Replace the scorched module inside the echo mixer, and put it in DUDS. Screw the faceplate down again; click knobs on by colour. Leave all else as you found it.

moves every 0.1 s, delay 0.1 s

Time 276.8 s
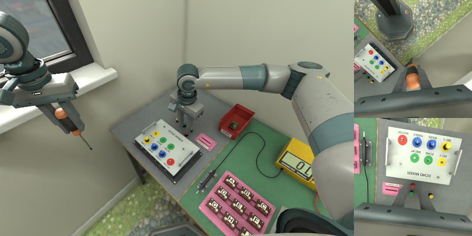C549 R511643355500600500427500569034e595571343 L423596318500600501403500476029e353523271 E488549

R503517502
hold
hold
hold
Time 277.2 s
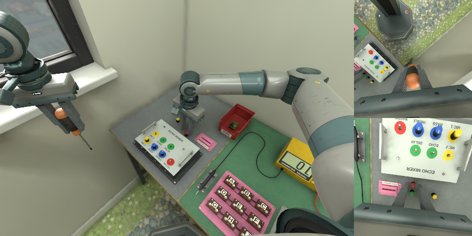C549 R512649356501600500427500569034e595574342 L423596318500600501403500476029e353523271 E488549

hold
hold
R500506499
R500512499500499501500
R500518499
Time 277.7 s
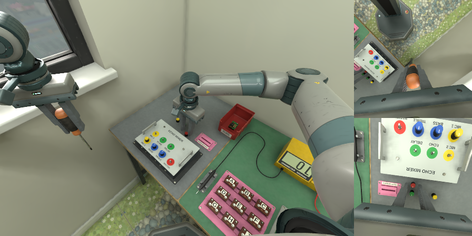C549 R512651356500600500427500569034e595575342 L423596318500600501403500476029e353523271 E488549

R500518499
R500513500
hold
R501502499
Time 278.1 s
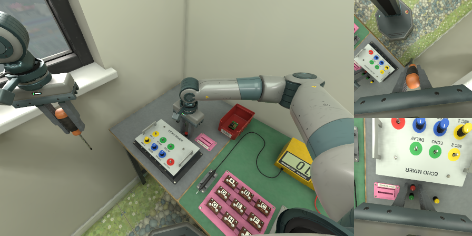C549 R512656356500600500427500568034e595577341 L423596318500600501403500476029e353523271 E488549

R501500499
R501499499500500500466
hold
hold
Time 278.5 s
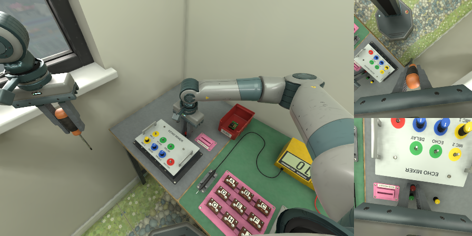C549 R512656356500600500427500568018e595578341 L423596318500600501403500476029e353523271 E488549

hold
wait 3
R500493499
R500485499
R500469499
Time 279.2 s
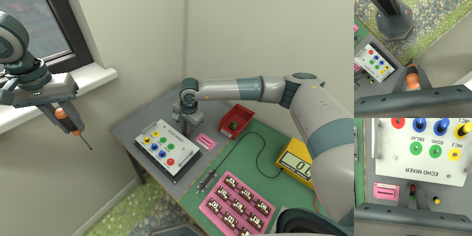C549 R512654356500600500427500568018e595577342 L423596318500600501403500476029e353523271 E488549

R500457497
R497453491
R493457481
R487470467e488485507
